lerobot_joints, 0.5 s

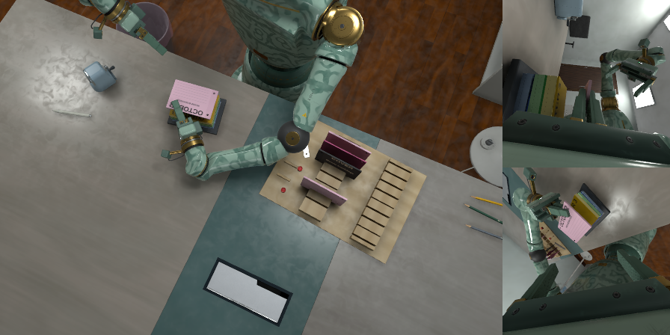R joints 86 65 -48 122 -89 103 -138, 415 -189 985, -12 62 -77, -28 -77 -57, 110. L joints 79 13 -82 59 -44 90 -47, 501 -80 858, -52 -85 5, -7 11 99, 4. Torso joints 183. Base. Camera 765 429 1991, -20 -17 -96, -59 81 -2
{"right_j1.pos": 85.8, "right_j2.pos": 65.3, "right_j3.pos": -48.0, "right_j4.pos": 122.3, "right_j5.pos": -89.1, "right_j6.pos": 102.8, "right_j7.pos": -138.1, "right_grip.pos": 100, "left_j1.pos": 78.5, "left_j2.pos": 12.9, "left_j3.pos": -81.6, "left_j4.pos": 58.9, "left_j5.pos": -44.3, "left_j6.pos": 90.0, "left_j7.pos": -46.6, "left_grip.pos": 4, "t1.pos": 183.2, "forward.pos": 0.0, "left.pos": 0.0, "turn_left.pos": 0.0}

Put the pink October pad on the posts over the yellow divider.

{"right_j1.pos": 85.8, "right_j2.pos": 65.3, "right_j3.pos": -47.9, "right_j4.pos": 122.3, "right_j5.pos": -89.1, "right_j6.pos": 102.7, "right_j7.pos": -138.1, "right_grip.pos": 100, "left_j1.pos": 77.2, "left_j2.pos": 11.5, "left_j3.pos": -82.3, "left_j4.pos": 55.4, "left_j5.pos": -45.4, "left_j6.pos": 92.3, "left_j7.pos": -49.8, "left_grip.pos": 13, "t1.pos": 183.2, "forward.pos": 0.0, "left.pos": 0.0, "turn_left.pos": 0.0}
